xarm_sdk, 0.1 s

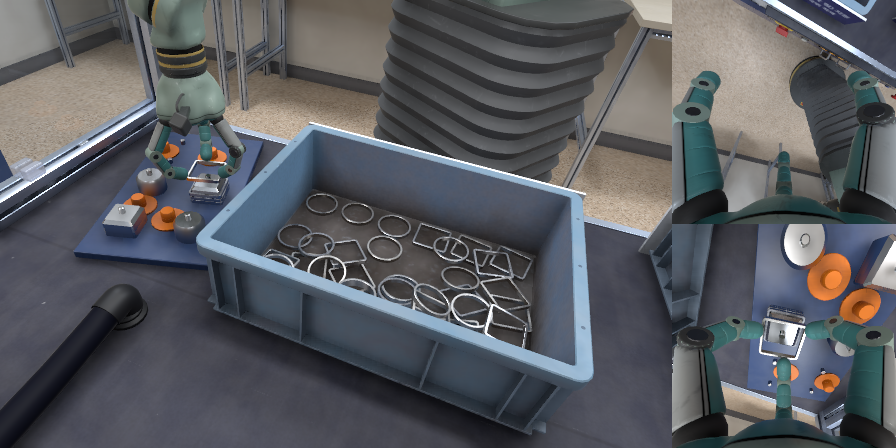R 40 -653 62, 7 2 -100, -83 -56 -7, 50, tips 0 -34 137, 30 17 135, -28 16 134. L 481 108 377, 0 0 -100, 0 -100 0, 142, tips 0 82 147, 71 -41 147, -71 -41 147. Base. Camera 596 -815 443, -60 46 -65, 55 83 7
right.set_servo_cartesian([40.4, -653.0, 61.7, -175.8, -1.4, -56.0])
right.set_gripper_position(301)
right.move_thumb(0.0, -33.6, 136.9)
right.move_index(29.7, 16.6, 134.9)
right.move_middle(-27.5, 15.7, 134.0)
left.set_servo_cartesian([481.0, 108.1, 377.5, -180.0, 0.1, 0.1])
left.set_gripper_position(850)
left.move_thumb(0.0, 82.0, 146.6)
left.move_index(71.1, -41.1, 146.5)
left.move_middle(-71.1, -41.1, 146.5)
base.move(0.0, 0.0, 0.0)

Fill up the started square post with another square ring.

right.set_servo_cartesian([40.7, -653.6, 48.8, -175.8, -1.4, -56.2])
right.set_gripper_position(212)
right.move_thumb(0.0, -16.4, 128.4)
right.move_index(7.0, 3.5, 121.3)
right.move_middle(-7.2, 5.9, 122.5)
left.set_servo_cartesian([481.0, 107.7, 377.5, -179.9, 0.1, 0.1])
